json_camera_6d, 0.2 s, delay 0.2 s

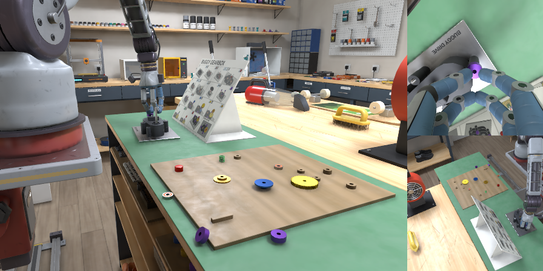R -190 -98 1138, 8 96 27, 24 -28 93, 7, tips 19 -10 146, 18 13 146, -18 5 145, -18 -5 145. Base. Camera 289, 0 -96 -27
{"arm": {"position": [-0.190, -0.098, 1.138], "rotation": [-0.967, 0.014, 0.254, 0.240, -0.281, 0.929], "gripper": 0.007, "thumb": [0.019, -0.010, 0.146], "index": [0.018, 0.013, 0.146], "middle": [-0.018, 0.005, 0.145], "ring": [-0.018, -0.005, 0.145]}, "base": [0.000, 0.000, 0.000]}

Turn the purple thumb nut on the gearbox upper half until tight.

{"arm": {"position": [-0.192, -0.094, 1.135], "rotation": [-0.861, -0.056, 0.505, 0.502, -0.252, 0.827], "gripper": 0.000, "thumb": [0.018, 0.016, 0.131], "index": [0.018, -0.024, 0.123], "middle": [-0.018, -0.029, 0.122], "ring": [-0.018, 0.027, 0.122]}, "base": [0.000, 0.000, 0.000]}
